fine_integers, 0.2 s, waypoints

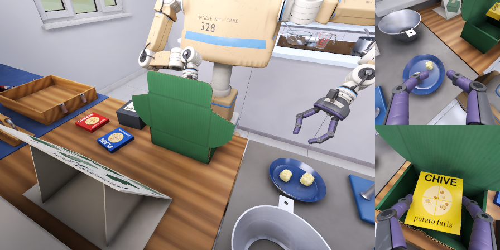R 394 -12 920, 63 24 -74, 35 -94 0, 95, tips 0 -57 146, 0 55 148. L 344 389 942, 59 -41 -70, -57 -82 0, 36, tips 0 27 146, 0 -25 146. Base. Camera 912 229 1319, -72 -33 -61, -43 90 2
39376,-1199,92005,-27627,-5045,-10781,9545,0,-5685,14637,0,5520,14759,34357,38895,94184,25717,-8103,10844,3570,0,2695,14601,0,-2535,14609,0,0,0

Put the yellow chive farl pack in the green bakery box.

39773,-678,89313,-28724,-3690,-9725,8059,0,-3745,14659,0,2402,14549,34345,38949,94175,25722,-8107,10845,3582,0,2654,14549,0,-2568,14616,2,-1,4
